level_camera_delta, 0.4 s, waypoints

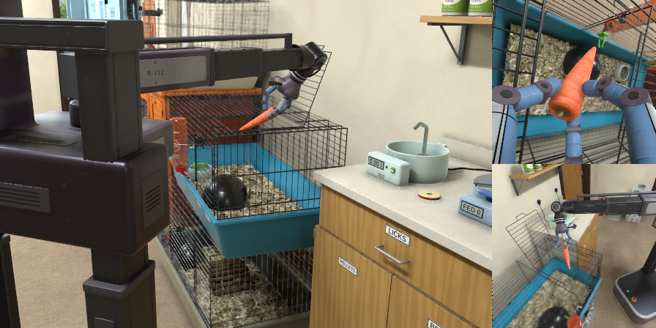R 91 336 1757, -53 80 28, -1 -33 94, 29, tips 0 -24 146, 16 10 145, -21 11 146. Camera 1367, 0 29 96, 100 -1 0

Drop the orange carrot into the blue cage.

R478547563479483445485t499512495i499499500m511487493
